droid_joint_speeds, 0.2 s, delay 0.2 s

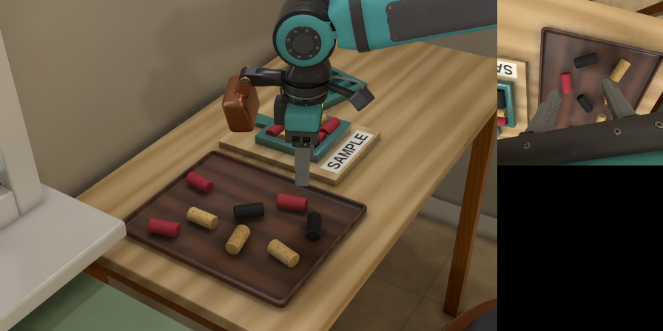R joints -6 -12 115 0 77 1, 523 52 126, 0 0 -100, -10 100 0, 62. Camera 350 905 729, 24 -79 -57, -96 -27 -4

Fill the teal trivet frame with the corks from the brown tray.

[-0.04, 0.01, 0.15, 0.00, -0.20, -0.03, 0.44]
